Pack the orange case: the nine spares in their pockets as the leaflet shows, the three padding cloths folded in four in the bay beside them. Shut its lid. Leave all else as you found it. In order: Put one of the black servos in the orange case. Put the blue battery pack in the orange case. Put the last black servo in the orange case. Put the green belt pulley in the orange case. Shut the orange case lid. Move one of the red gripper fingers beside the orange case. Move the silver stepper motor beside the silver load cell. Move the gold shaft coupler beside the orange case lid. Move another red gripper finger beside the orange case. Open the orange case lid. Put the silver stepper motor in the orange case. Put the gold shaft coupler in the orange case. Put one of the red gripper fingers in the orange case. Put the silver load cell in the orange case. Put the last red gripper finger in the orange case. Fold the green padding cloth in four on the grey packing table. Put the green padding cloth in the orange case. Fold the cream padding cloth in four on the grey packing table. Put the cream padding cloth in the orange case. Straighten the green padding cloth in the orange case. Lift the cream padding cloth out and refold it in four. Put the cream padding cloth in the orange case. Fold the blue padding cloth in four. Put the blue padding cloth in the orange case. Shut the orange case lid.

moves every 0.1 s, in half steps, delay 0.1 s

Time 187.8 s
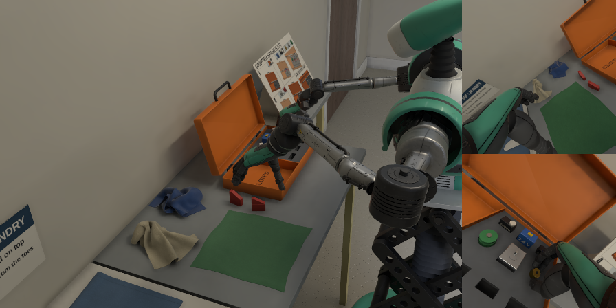C531 R540748697500600498407501537021t515527625i525563626m506563625r490543556l478542551e646688680 L505693537499600500590500457096t515512623i521394624m504394625r487393622l472396602e567646450

Rr500497504l501498505
Ri500500499r500497504l500499504
Rt500501500r500499504
Rr500501503
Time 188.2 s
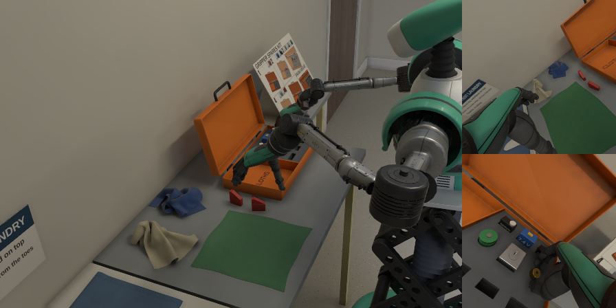C531 R540748697500600498407501537029t515525625i524568626m506569625r490540562l479539557e646688680 L505693537499600500590500457096t515512623i521394624m504394625r487393622l472396602e567646450

Rr500500502l501500502
Rr500500502
hold
R500492500
R501484498
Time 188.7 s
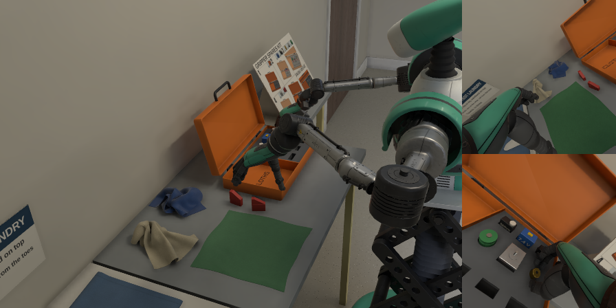C531 R540748697500600498407501537029t515525625i524569625m506569625r490540566l479539560e646688680 L505693537499600500590500457096t515512623i521394624m504394625r487393622l472396602e567646450

R501468498
R500456497
R496450489500494500500
R492454475500488500500
